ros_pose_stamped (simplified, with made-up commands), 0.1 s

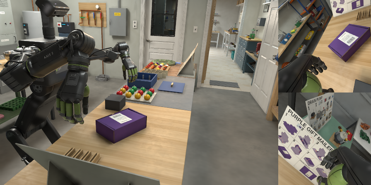R 526 -518 322, -2 24 -97, 8 -97 -24, 28, tips 15 25 125, 21 69 126, 4 68 126, -12 69 122, -28 71 109. L 415 222 223, 0 1 -100, -76 65 1, 51, tips 14 -14 125, 21 -80 126, 4 -80 126, -13 -81 121, -28 -83 110. Base. Camera 852 -1035 617, -26 90 -34, 96 28 3
right_pose: {position: {x: 0.5257, y: -0.5177, z: 0.3224}, orientation: {x: -0.992, y: -0.042, z: 0.004, w: 0.121}}
right_gripper: {position: 0.0283}
right_thumb: {thumb_x: 0.0149, thumb_y: 0.0252, thumb_z: 0.1246}
right_index: {index_x: 0.0213, index_y: 0.0687, index_z: 0.1256}
right_middle: {middle_x: 0.0036, middle_y: 0.0684, middle_z: 0.1255}
right_ring: {ring_x: -0.0125, ring_y: 0.0694, ring_z: 0.1219}
right_little: {little_x: -0.0279, little_y: 0.0712, little_z: 0.1094}
left_pose: {position: {x: 0.4154, y: 0.2221, z: 0.2234}, orientation: {x: -0.419, y: 0.908, z: 0.006, w: 0.000}}
left_gripper: {position: 0.0513}
left_thumb: {thumb_x: 0.0144, thumb_y: -0.0139, thumb_z: 0.1245}
left_index: {index_x: 0.0212, index_y: -0.0801, index_z: 0.1256}
left_middle: {middle_x: 0.0040, middle_y: -0.0803, middle_z: 0.1256}
left_ring: {ring_x: -0.0129, ring_y: -0.0807, ring_z: 0.1214}
left_little: {little_x: -0.0277, little_y: -0.0828, little_z: 0.1095}
base: {forward: 0.0000, left: 0.0000, turn_left: 0.000}

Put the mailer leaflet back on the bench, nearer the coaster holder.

right_pose: {position: {x: 0.5225, y: -0.5138, z: 0.3256}, orientation: {x: -0.992, y: -0.043, z: 0.002, w: 0.120}}
right_gripper: {position: 0.0284}
right_thumb: {thumb_x: 0.0150, thumb_y: 0.0253, thumb_z: 0.1246}
right_index: {index_x: 0.0213, index_y: 0.0684, index_z: 0.1256}
right_middle: {middle_x: 0.0036, middle_y: 0.0682, middle_z: 0.1253}
right_ring: {ring_x: -0.0125, ring_y: 0.0691, ring_z: 0.1219}
right_little: {little_x: -0.0279, little_y: 0.0710, little_z: 0.1094}
left_pose: {position: {x: 0.4123, y: 0.2254, z: 0.2238}, orientation: {x: -0.419, y: 0.908, z: 0.004, w: 0.001}}
left_gripper: {position: 0.0517}
left_thumb: {thumb_x: 0.0146, thumb_y: -0.0136, thumb_z: 0.1245}
left_index: {index_x: 0.0212, index_y: -0.0803, index_z: 0.1256}
left_ring: {ring_x: -0.0129, ring_y: -0.0809, ring_z: 0.1214}
left_little: {little_x: -0.0277, little_y: -0.0830, little_z: 0.1095}
base: {forward: 0.0133, left: -0.0111, turn_left: -0.010}
